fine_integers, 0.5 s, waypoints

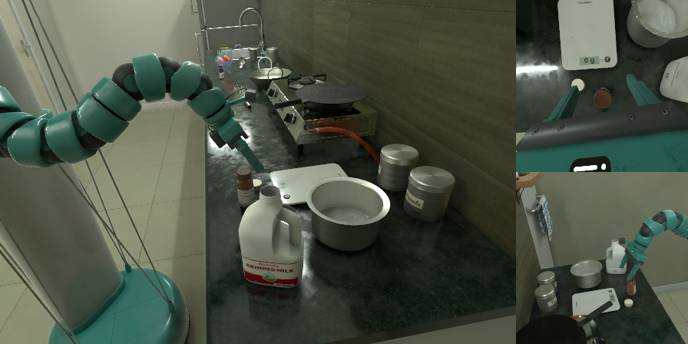R 621 153 131, 42 25 -88, 66 -74 10, 86. Camera 928 -419 485, -39 76 -52, 91 42 -7
62137,15302,13134,-27587,-10871,-7552,8600

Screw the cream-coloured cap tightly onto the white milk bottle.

61229,20914,7833,-27712,-13978,-2929,7400
